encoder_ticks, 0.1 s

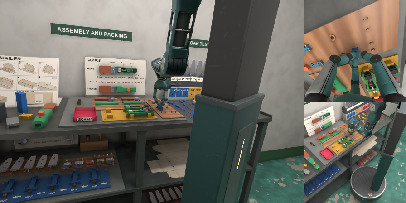R joints 34 6 86 -29 -63 -131, 375 -256 56, 0 0 -100, -23 97 0, 0, tips 0 -7 152, 8 5 152, -8 5 152. Torso joints 814. Base. Camera -313 537 357, 67 -70 -27, -70 -71 8
2434,2120,3021,1715,1327,559,0,0,-7,152,8,5,152,-8,5,152,814,0,0,2048

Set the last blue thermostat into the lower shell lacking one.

2434,2120,3022,1715,1327,559,0,0,5,145,-8,-4,141,6,-4,142,814,0,0,2048
